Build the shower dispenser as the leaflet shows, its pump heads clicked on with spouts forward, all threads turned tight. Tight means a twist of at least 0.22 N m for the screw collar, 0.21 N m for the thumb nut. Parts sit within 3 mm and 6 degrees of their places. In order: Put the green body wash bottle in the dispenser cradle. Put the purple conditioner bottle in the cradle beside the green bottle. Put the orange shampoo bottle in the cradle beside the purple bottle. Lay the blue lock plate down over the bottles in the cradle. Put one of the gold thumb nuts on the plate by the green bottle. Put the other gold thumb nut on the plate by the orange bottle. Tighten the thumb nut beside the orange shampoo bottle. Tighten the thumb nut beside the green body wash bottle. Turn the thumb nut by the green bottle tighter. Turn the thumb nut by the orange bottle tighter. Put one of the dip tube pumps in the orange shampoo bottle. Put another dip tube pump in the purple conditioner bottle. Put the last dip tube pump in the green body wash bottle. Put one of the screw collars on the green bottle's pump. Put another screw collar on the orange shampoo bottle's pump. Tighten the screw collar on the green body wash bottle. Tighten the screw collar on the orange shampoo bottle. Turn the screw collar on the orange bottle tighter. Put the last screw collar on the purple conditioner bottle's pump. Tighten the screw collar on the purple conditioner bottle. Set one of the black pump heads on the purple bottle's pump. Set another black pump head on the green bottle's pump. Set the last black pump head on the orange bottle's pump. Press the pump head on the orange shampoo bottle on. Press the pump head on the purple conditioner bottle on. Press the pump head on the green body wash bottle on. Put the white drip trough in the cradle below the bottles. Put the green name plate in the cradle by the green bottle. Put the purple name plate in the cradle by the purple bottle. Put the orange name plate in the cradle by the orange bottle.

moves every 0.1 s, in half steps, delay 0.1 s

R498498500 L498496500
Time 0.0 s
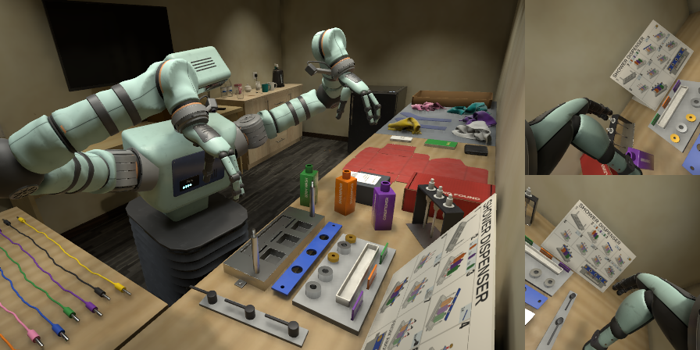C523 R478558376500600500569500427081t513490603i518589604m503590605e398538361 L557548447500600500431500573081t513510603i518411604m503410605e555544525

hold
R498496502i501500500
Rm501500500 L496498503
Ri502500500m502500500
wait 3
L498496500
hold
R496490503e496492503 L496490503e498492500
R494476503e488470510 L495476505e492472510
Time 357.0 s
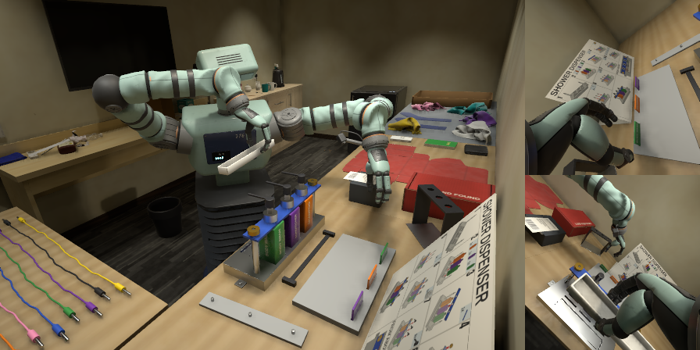C523 R493568456498600501582502443027t512517605i520557605m506557606e401523452 L567593426500600499491501600048t513491605i520431605m506430605e595557518

R494568503
R493576503
R494576501
R494576501500502500500
R494576503
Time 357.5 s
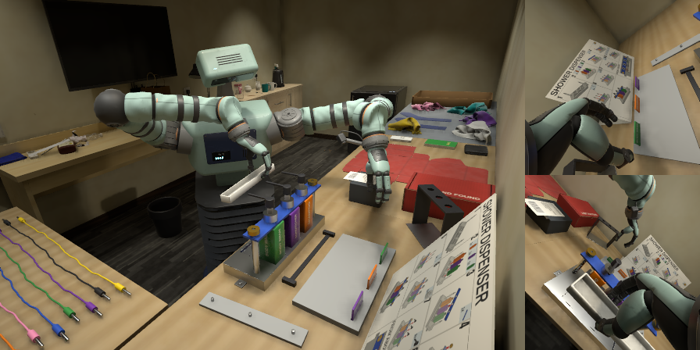C523 R492591456498600502582503443027t512517605i520557605m506557606e403534445 L567593426500600499491501600048t513491605i520431605m506430605e595557518

R494576503
R496574501
R502566498
R511556492
R518542486
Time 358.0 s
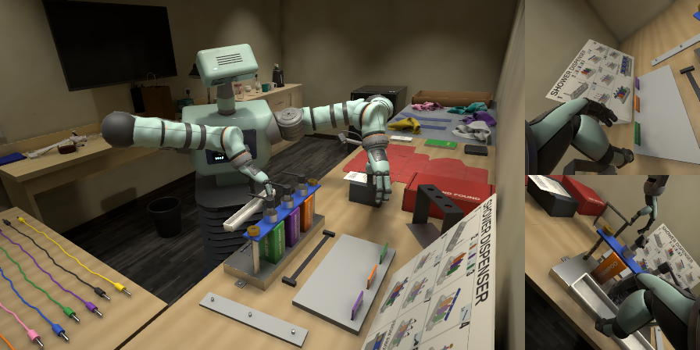C523 R492609455498600502582503443027t512517605i520557605m506557606e406544441 L567593426500600499491501600048t513491605i520431605m506430605e595557518

R521532484
R525526483
R525524483
R521520484
R518518486
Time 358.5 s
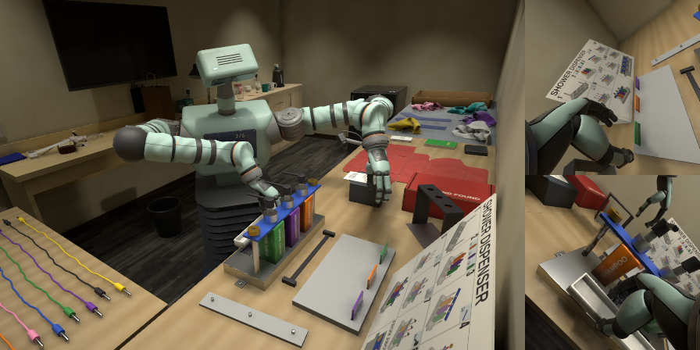C523 R499619450498600502582503443027t512517605i520557605m506557606e413553439 L567593426500600499491501600048t513491605i520431605m506430605e595557518

R511510494
hold
hold
hold
hold
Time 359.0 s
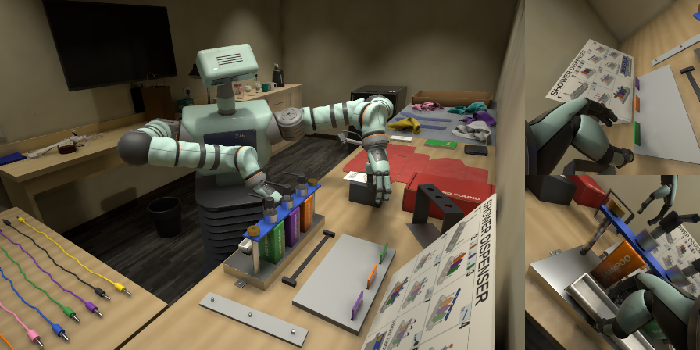C523 R502621449498600502582503443027t512517605i520557605m506557606e415556438 L567593426500600499491501600048t513491605i520431605m506430605e595557518

R500498500496502501500
R504500499494502499500
R506500501492500500500
R504502501492502500500
R502504500
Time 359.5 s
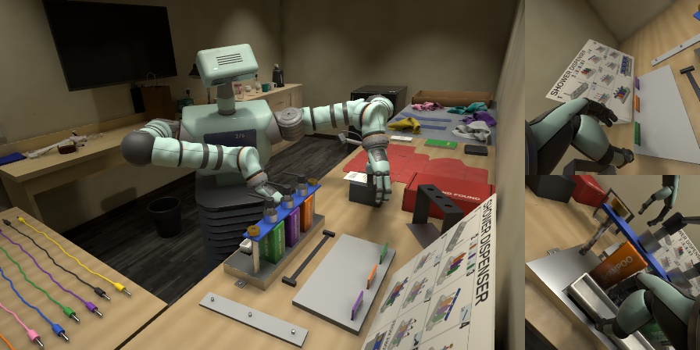C523 R503622448498600497581500442027t512517605i520557605m506557606e417556439 L567593426500600499491501600048t513491605i520431605m506430605e595557518

R500508500498500500500
R496506501
R496502499
R498498502
R499498506
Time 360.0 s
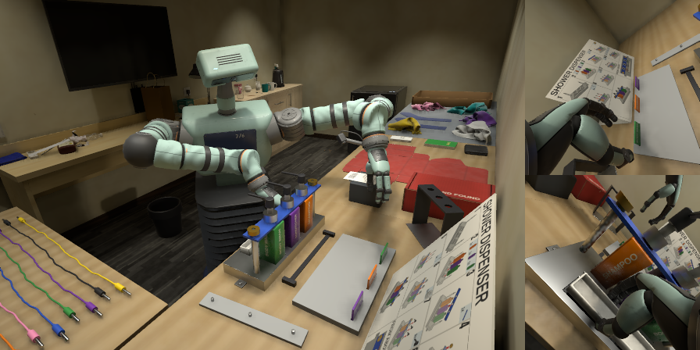C523 R503624448498600496581499441027t512517605i520556605m506557606e418558438 L567593426500600499491501600048t513491605i520431605m506430605e595557518

hold
R494498501
R492500501
R494500503
R496500503
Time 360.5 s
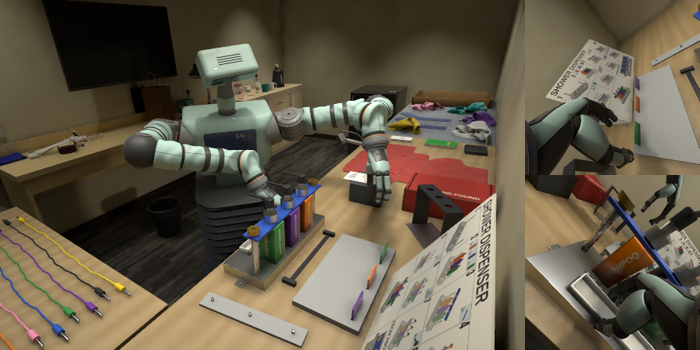C523 R503624448498600495581499441027t512517605i520557605m506557606e418558438 L567593426500600499491501600048t513491605i520431605m506430605e595557518

R498502502
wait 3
Rt501520495i499490497m499489495
Lt499502500i499497500m499504499
Lt499508501i497490501m498518491
Lt500515500i495484500m499529476
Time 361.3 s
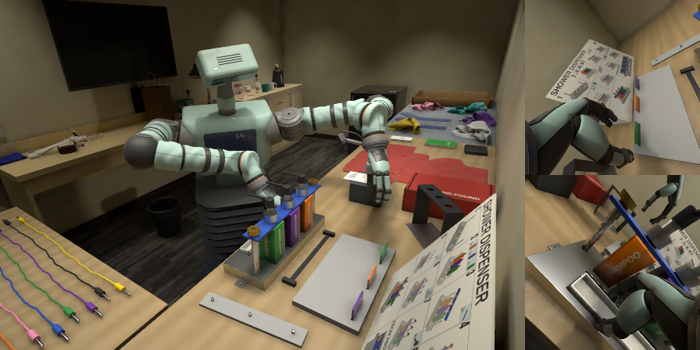C523 R503625448498600495581499441027t512517605i520556605m505557605e418559438 L567593426500600499491501600048t513491605i520430605m506431605e595557518

Lt500517498i494484498m500527464
Lm502516470
hold
Lm500502494
Lm500500495
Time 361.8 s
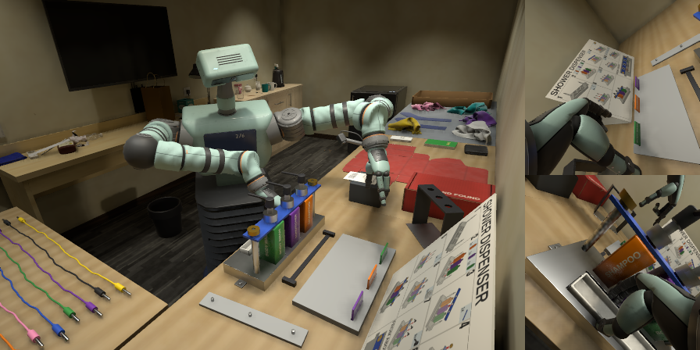C523 R503625448498600495581499441027t512517604i520556605m505557605e418559438 L567593426500600499491501600059t512509603i513413605m505463567e595557518

hold
hold
hold
hold
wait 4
R496498503t500512498i500494499m500493498 L498500498499506496500t500499501i499500500
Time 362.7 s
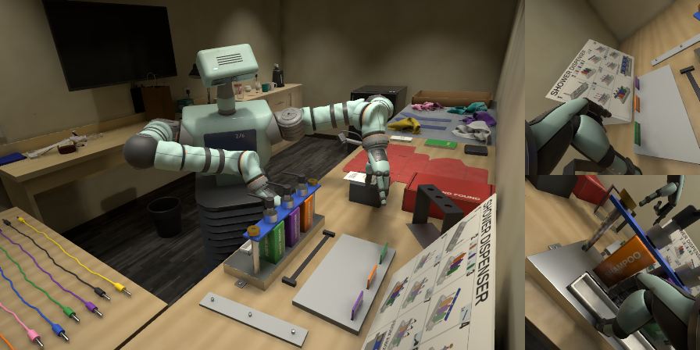C523 R503625448498600495581499441027t512517604i520556605m505557605e418559438 L567593426500600499491501600060t513510603i513413604m505463562e595557518

R494498503t500502500i500499500m500499500 L499502492499514492500
Rt500499500i500501500m500501500 L499506486496522491500
R495496505t500498500i500501500 L499510484495526487500
R493482505t500498500i500501500m500501500 L501512482495530485500
R489464506t500497500i500501500m500501500 L501512482497532484500
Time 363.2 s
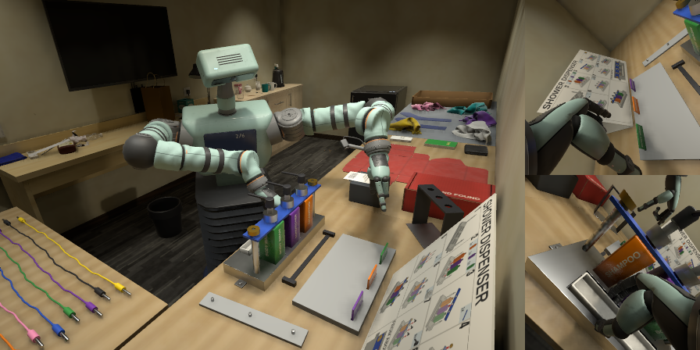C523 R502624449498600495581499441032t512516605i521560606m505560606e418559438 L568595423509600496509503600059t512509604i512413604m505463562e595559516

R477450517t500496500i499503499m500503499 L499512482497530484500
R462442527t500498499 L501512482495530485500
R457434532t500500499i500503500m500503500 L501512482495532485500
R458426526t500502500m500502500 L501512482495532485500
R463418509502502500500t501502500 L502514479495530485500
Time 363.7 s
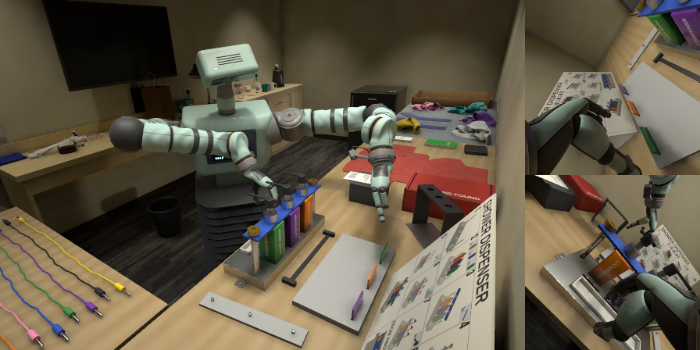C523 R494609454498600495581499441037t512513604i520563605m505563605e411548440 L569600416521597488539503592059t512509604i512413604m505463562e594563512

R463418487502506500500 L501516482495528485500
R447436465500512500500 L500530488498522488500
R428456450500516500500 L499544492499514492500
R419466446502518500500 L497544496499508494500
R417468446502518500500 L498534500
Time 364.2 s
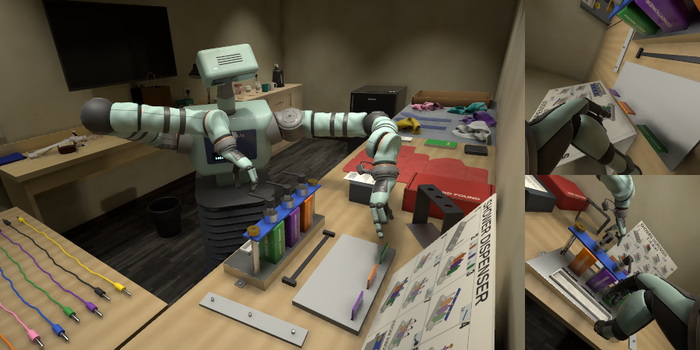C523 R479593446499600496575499434037t513515604i520563606m505564605e393536446 L570609412528594481557500582059t512509604i512413604m505463562e593569509

R419468446500518500500 L498520502
R419468446500518500500
R419468446502518500500
R418468444502518500500
R420468444500518502500
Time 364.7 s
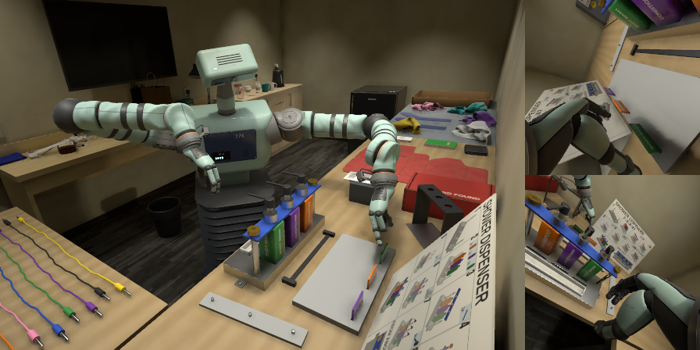C523 R457585431499600498562499422037t513515604i520563606m505564605e370537455 L570613412528594480558500582059t512509604i512413604m505463562e594571509

R421468446500518502500 L498496502
R419468446500518500500
R419468446500518500500
R419468446500518500500
R421468446500518500500
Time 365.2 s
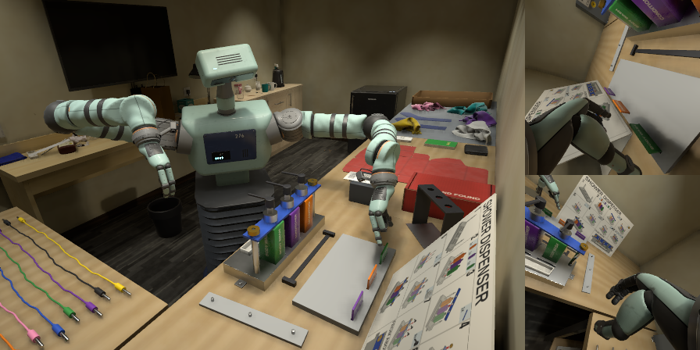C523 R435576415499600499548500412037t513515604i520563606m505564605e356539465 L570613412528594480558500582059t512509604i512413604m505463562e594571509

R421468446500518500500
R421468446500518500500
R421470448500518500500e494498509
R426470451500518500500e497496507
R442474462498514500500
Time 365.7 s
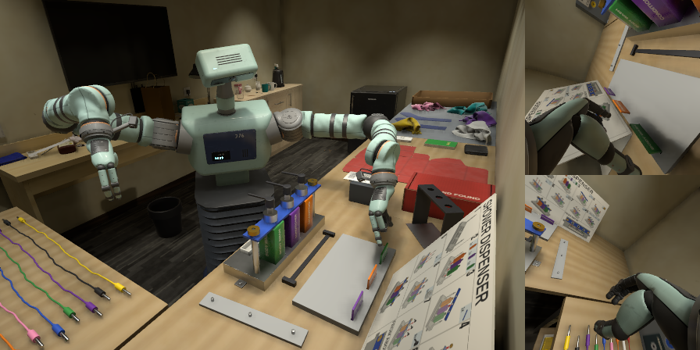C523 R412568400500600501533500405037t513515604i520563606m505564605e351540471 L570613412528594480558500582059t512509604i512413604m505463562e594571509

R461484475498510500500
R481490487
hold
hold
hold
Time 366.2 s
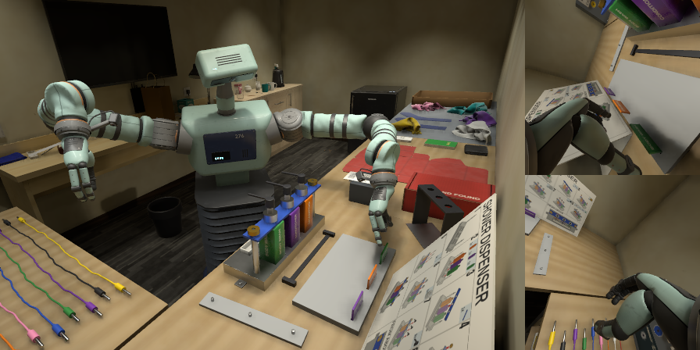C523 R405566394500600500527500404037t513515604i520563606m505564605e351540471 L570613412528594480558500582059t512509604i512413604m505463562e594571509

hold
hold
R501496504
hold
hold
R500498502
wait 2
L501498504498500502500
